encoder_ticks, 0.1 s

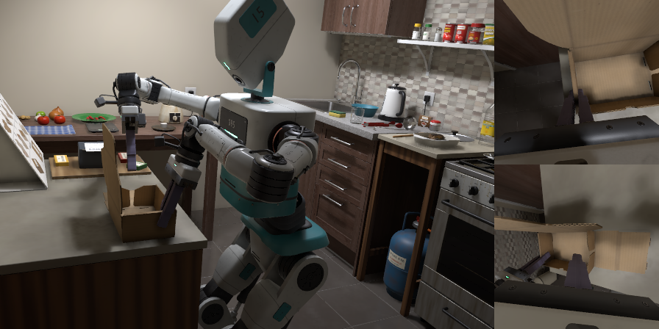R joints 100 39 -83 105 110 -73 77, 439 -33 984, 4 49 -87, -17 -86 -49, 0. L joints 89 51 -80 134 76 -94 82, 401 175 899, 34 0 -94, 1 -100 0, 9. Torso joints 279. Base. Camera 697 1237 1385, -43 -86 -28, -90 42 9
3188,2496,1103,3247,3302,1219,2928,0,3065,2625,1133,3577,2913,973,2985,9,279,0,0,2048

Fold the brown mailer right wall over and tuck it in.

3176,2657,1117,3295,3366,1218,2881,0,3065,2625,1133,3573,2917,974,2982,0,277,0,0,2048
